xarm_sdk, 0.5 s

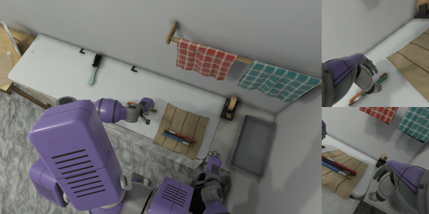R 315 -279 882, 26 17 -95, 97 -1 26, 42, tips 15 18 125, 21 75 125, 4 75 125, -13 76 122. L 462 115 859, 1 0 -100, -100 3 -1, 34, tips 15 -22 124, 21 -71 126, 4 -72 125, -13 -72 121. Base. Camera 144 -190 1965, 30 21 -93, 39 -92 -8
right.set_servo_cartesian([315.4, -279.0, 881.7, 164.8, -9.3, 91.8])
right.set_gripper_position(372)
right.move_thumb(14.9, 18.3, 124.9)
right.move_index(21.1, 75.5, 125.0)
right.move_middle(4.2, 75.1, 125.5)
right.move_ring(-12.6, 76.0, 121.7)
left.set_servo_cartesian([461.9, 114.7, 859.0, -179.6, -0.1, -91.9])
left.set_gripper_position(301)
left.move_thumb(15.2, -22.4, 124.3)
left.move_index(21.3, -71.5, 125.7)
left.move_middle(4.0, -71.5, 124.9)
left.move_ring(-12.7, -72.0, 121.5)
base.move(0.0, 0.0, 0.0)

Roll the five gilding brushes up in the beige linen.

right.set_servo_cartesian([315.3, -279.0, 881.8, 164.8, -9.3, 91.8])
right.set_gripper_position(376)
right.move_thumb(15.1, 17.6, 124.5)
right.move_middle(4.2, 75.3, 125.5)
left.set_servo_cartesian([476.6, 176.6, 833.8, -179.7, -0.1, -89.9])
left.set_gripper_position(303)
left.move_thumb(15.3, -22.5, 124.3)
left.move_index(20.9, -71.3, 125.7)
left.move_middle(4.0, -71.6, 124.8)
left.move_ring(-12.6, -71.8, 121.4)
